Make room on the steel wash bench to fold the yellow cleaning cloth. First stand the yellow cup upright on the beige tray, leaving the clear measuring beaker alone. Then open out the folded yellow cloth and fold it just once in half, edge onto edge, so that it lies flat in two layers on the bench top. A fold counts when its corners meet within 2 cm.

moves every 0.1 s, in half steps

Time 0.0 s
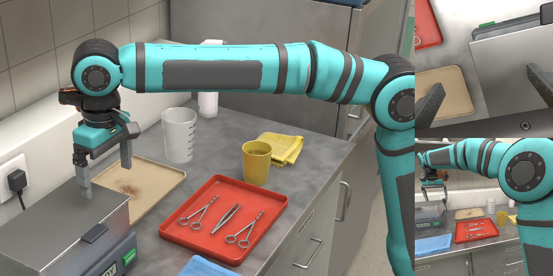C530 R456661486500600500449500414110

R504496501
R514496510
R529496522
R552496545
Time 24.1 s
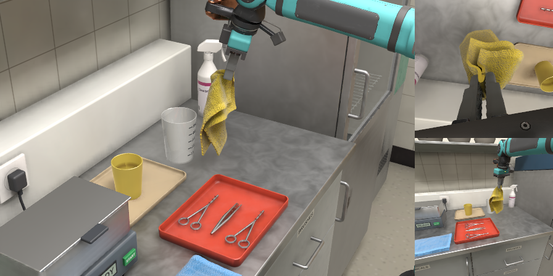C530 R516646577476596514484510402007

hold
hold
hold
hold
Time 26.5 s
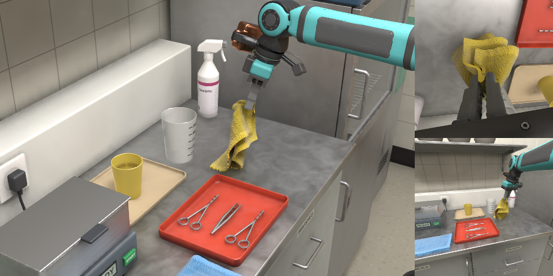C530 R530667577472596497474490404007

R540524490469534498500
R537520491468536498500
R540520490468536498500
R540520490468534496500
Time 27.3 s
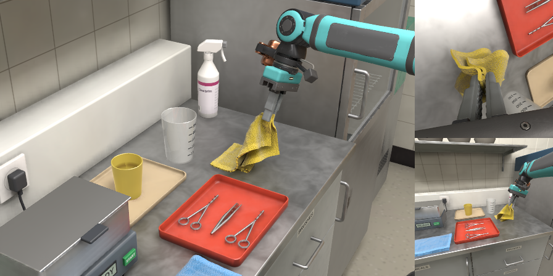C530 R541674575472593475438463431007

R522508494475536483500
R520508493475538483500
R520508493475536483500
R519508492475538483500
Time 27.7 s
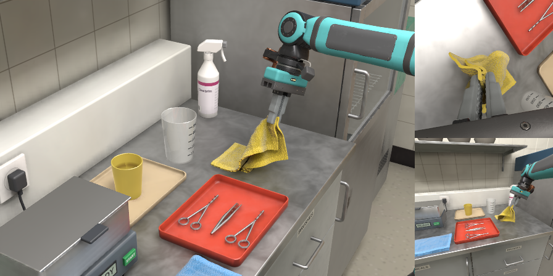C530 R545676574475591468421462451007

R519508492475536483500
R517510490475536483500
R518510488475536483500
R519514482475538485500
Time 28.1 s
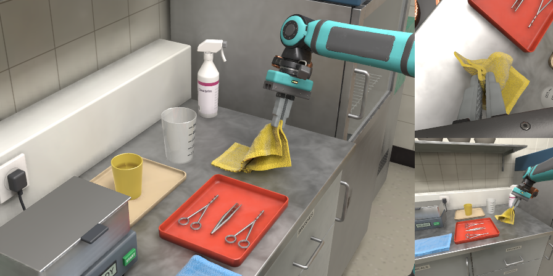C530 R547678572476589460410464474007

R521516477475540485500
R522522473477540486500
R520526472479538486500
R521536475484528492500
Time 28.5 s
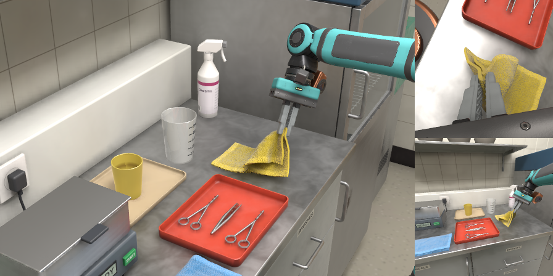C530 R551682568474585455405470500007

R525546476
R530558481496502501500
R533564484503492505500
R534560490508482508500
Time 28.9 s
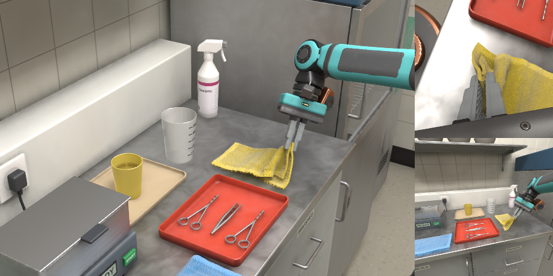C530 R555691565472584453405470502007

R530550496513474512500
R525538498517466513500
R522532502519462513500
R522528504521460514500
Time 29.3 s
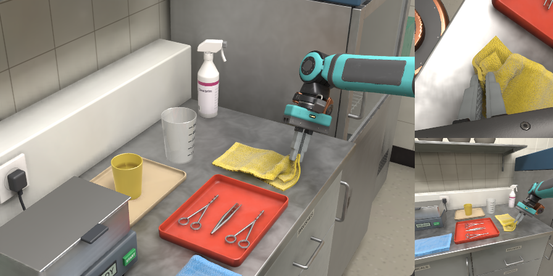C530 R559698565475586456409463481007

R524528504521460514500
R522524502521460514500
R520520503522460510500
R516516502525460509500
